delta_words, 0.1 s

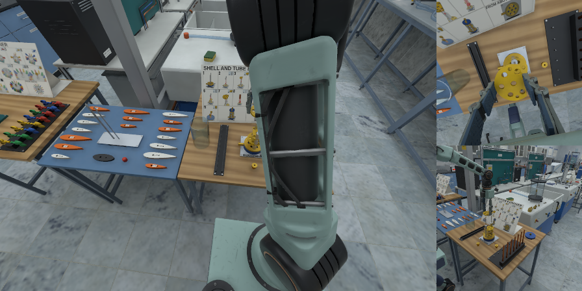R 159 448 506, 0 100 0, 99 1 -11, 58. Base. Camera 704, 0 81 59, 100 0 0

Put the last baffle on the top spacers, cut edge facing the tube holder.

R right 11 down 12 near 7 tipaway 0 close 9
